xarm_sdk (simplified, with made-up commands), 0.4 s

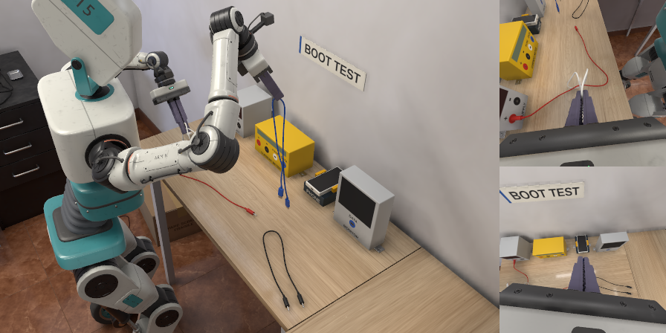R 493 -238 430, 53 -1 -85, -11 -99 -6, 2. L 363 174 95, 10 -61 -79, -99 -17 0, 3. Base. Camera -68 -1217 1109, 34 69 -63, 90 -44 0
right.set_servo_cartesian([492.9, -237.9, 429.6, -175.8, -31.5, -8.6])
right.set_gripper_position(15)
left.set_servo_cartesian([363.2, 174.1, 95.2, -179.8, -38.0, -80.5])
left.set_gripper_position(23)
base.move(0.0, 0.0, 0.0)

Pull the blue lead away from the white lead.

right.set_servo_cartesian([492.9, -237.9, 429.7, -175.8, -31.5, -8.6])
right.set_gripper_position(2)
left.set_gripper_position(0)
base.move(0.2, 0.0, 0.0)
